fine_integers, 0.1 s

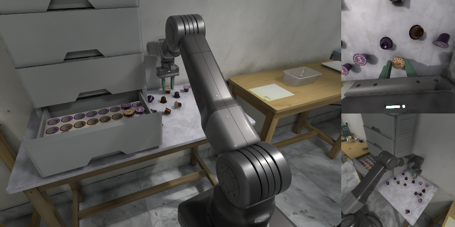R 760 -138 34, 0 0 -100, 9 100 0, 36. Base. Camera -117 287 536, 74 -37 -57, -45 -89 -1
75979,-13753,3356,-1485,-31343,17,3639,0,0,0

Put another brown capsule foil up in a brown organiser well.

75825,-13676,3899,-1487,-31380,9,3441,4,16,0
